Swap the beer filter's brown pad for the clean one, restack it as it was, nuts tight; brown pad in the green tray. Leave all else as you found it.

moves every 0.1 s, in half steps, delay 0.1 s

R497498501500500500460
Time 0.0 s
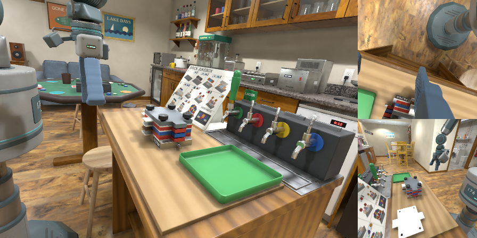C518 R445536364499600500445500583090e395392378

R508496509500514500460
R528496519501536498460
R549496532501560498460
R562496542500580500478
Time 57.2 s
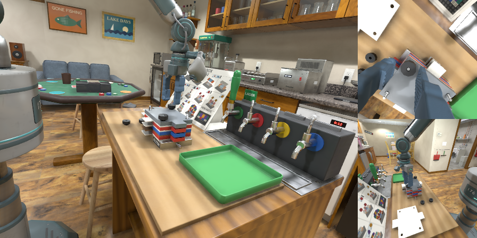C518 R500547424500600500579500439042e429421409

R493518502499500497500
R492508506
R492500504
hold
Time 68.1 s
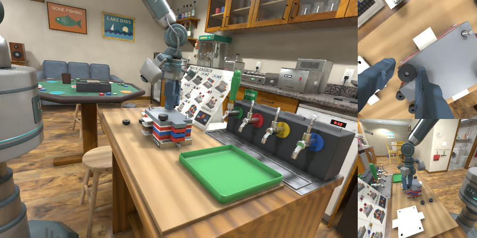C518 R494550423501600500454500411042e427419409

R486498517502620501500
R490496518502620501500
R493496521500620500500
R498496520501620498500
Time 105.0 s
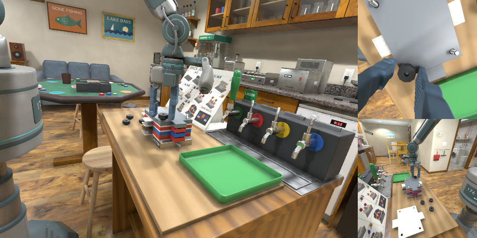C518 R496550389500600500598500478042e428418390

R489496501498508499460
R492496504500500500500
hold
hold
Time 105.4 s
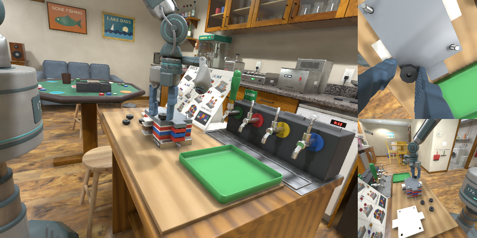C518 R495550389500600500596500471030e428418390

hold
R498498499
R497498501500492500500
R498498506500452500500
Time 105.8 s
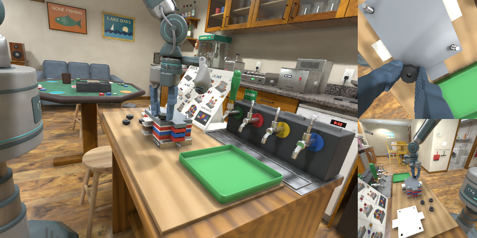C518 R495550389500600500596500473028e428418390

R498498512500408500500
R495498515498386499500
R493498515498382499500
R490498514500380500500
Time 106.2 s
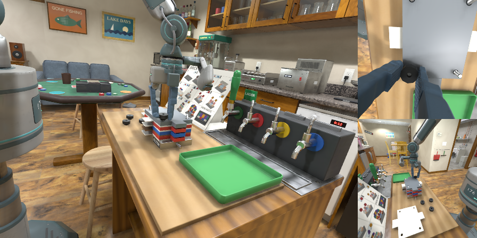C518 R495550392501600500593500538028e428418391

R486498510500380500500
R485498508500380500500
R484498505497380501500
R482498503497380501500
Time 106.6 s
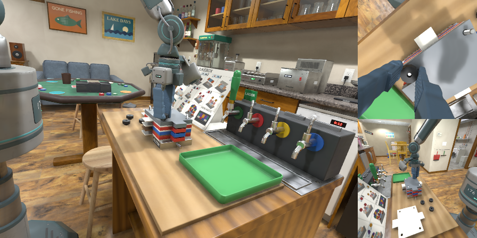C518 R492550394501600500517500598028e426416392

R483498501498380499500
R482498497498380499500
R483498493497380501500
R486498490496380501500
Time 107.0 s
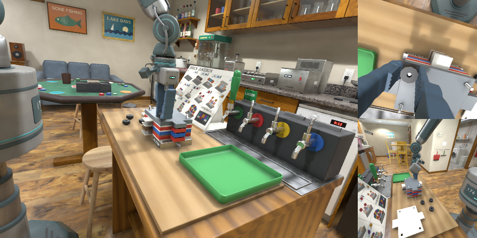C518 R489550393500600501434500575028e425414392

R489498488496378499500
R491498487496378499500
R494496486496380499500
R498494487496382499500
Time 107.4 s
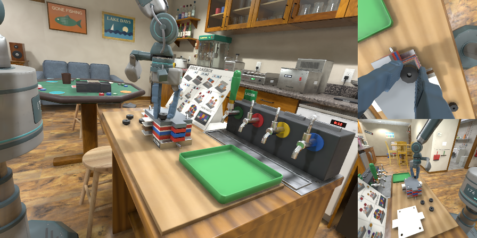C518 R488550390500600501400500506028e425414391

R500492487497392497500
R500490492499434497500
R499494497500476500500
hold
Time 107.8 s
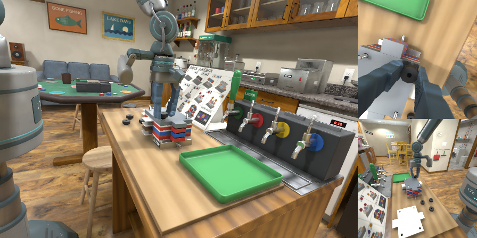C518 R488549388500600500416500446028e424414389

hold
R497486501
R493474502
R472464514
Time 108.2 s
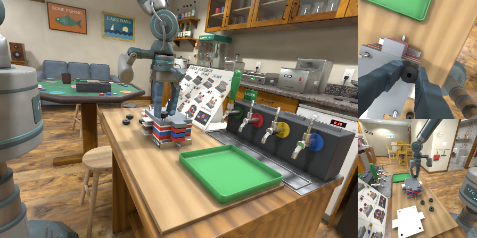C518 R488548388500600500416500446028e424413390

R448464532
R424472550498502499500
R406488561
R398498567
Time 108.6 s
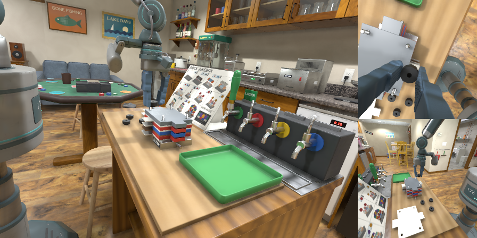C518 R476542396501600499415500447028e416405393

R398504565
R404522558
R419548550501502503500
R451582531
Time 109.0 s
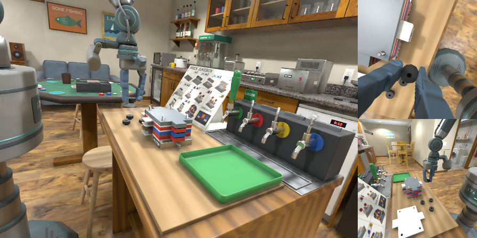C518 R456546409501600499415500447028e408399401

R479606512
R496606501
R498586499
R498554499
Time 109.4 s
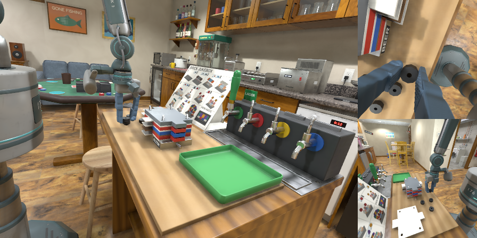C518 R452569412499600499415499448028e423414406

R496528501501500498500
R497510501
R498504499501500498513
hold
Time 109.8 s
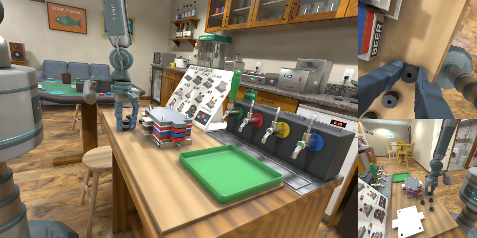C518 R452573412500600500415500448028e426417407

hold
hold
hold
hold
R494492498
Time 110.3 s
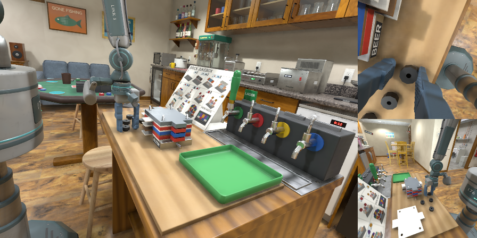C518 R452574412501600500415500448042e426417406

R490488497500500500510
R492474498
R496456499
R496424499500502500500
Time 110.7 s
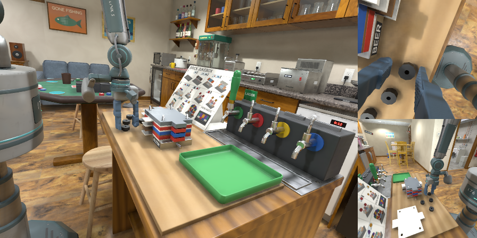C518 R451568411501600500415500448052e422413406

R494396498
R499382496
R514386490
R551422472
